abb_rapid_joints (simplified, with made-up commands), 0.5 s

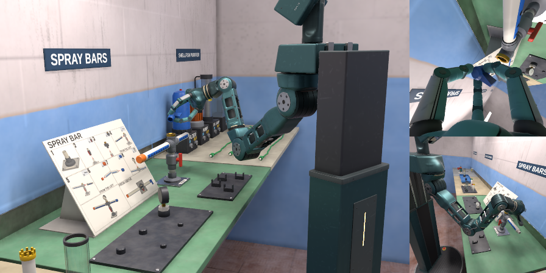R joints 8 47 109 42 -91 -132, 596 126 261, 17 85 -50, -98 14 -11, 22, tips 0 -18 152, 18 10 152, -16 10 152. Torso joints 593. Base. Camera -782 1040 504, 77 -60 -20, -62 -79 -1
MoveAbsJ [8.4,47.3,109.4,41.8,-91.2,-131.5], v10, fine, tool0;
g_MoveTo 21.9;
Set_thumb [0.0,-18.0,151.6];
Set_index [18.0,10.4,151.5];
Set_middle [-16.5,9.5,151.9];
Set_torso [593.3];
Set_base [0.0,0.0,0.0];

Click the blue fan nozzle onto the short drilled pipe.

MoveAbsJ [21.1,52.0,81.3,57.5,-81.6,-141.8], v300, fine, tool0;
g_MoveTo 18.9;
Set_thumb [0.0,10.8,133.7];
Set_index [-17.1,-10.1,123.3];
Set_middle [19.5,-10.9,122.6];
Set_base [-0.1,0.0,0.0];
